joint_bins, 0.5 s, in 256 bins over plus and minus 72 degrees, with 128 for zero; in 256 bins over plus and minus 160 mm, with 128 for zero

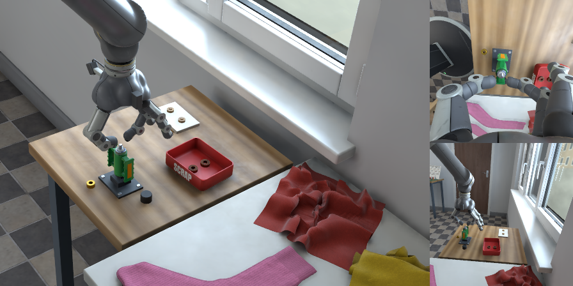R joints -5 22 -22 118 -1 49 -14, 511 -116 117, 0 0 -100, 91 -41 1, 19, tips 0 -22 158, 30 101 173, 0 20 160, -30 102 173. Torso joints 669. Base. Camera -487 -713 1007, 74 29 -60, 42 -91 8

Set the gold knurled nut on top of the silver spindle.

135 123 144 139 122 119 76 35 128 128 128 128 138 120 128 128 128 128 137 121 128 128 128 128
